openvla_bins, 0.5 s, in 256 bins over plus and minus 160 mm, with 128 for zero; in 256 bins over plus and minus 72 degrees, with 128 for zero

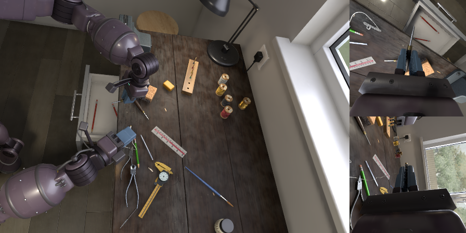R -141 55 805, 67 -54 52, 25 -49 -83, 5. L -170 -68 943, -43 54 72, -41 -83 37, 11. Camera 1639, 25 -49 -83

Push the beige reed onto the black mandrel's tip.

128 128 128 128 128 128 12 153 133 86 144 95 73 0
